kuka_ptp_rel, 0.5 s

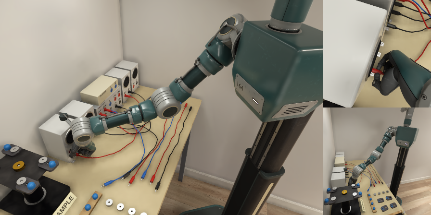R joints 35 7 -14 50 -8 -78 149, 651 -242 31, 57 10 -82, -53 -71 -46, 2, tips 16 35 105, 18 59 108, 7 45 63, -10 43 56, -22 42 51. Torso joints 875. Base. Camera 475 441 776, -22 -77 -60, -97 24 4

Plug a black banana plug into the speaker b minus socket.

PTP_REL {A1 -9.86, A2 3.06, A3 -4.65, A4 20.76, A5 0.77, A6 -9.64, A7 -5.57}
GRIP(9.1)
SET_thumb({thumb_x 0.8, thumb_y -5.7, thumb_z 1.2})
SET_index({index_x -1.2, index_y 6.0, index_z 0.3})
SET_middle({middle_x 0.0, middle_y -2.0, middle_z 6.7})
SET_ring({ring_x 0.1, ring_y -1.4, ring_z 4.4})
SET_little({little_x -0.3, little_y -1.2, little_z 4.1})
